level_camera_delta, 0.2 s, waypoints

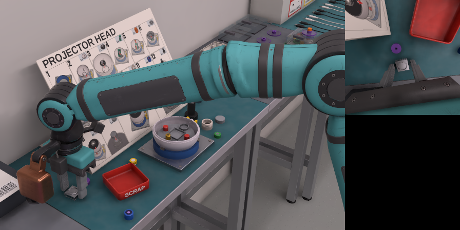R -224 784 889, 0 100 0, 86 0 -51, 42. Camera 803, 0 55 84, 100 -1 0

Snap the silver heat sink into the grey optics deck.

R500501500500500500458
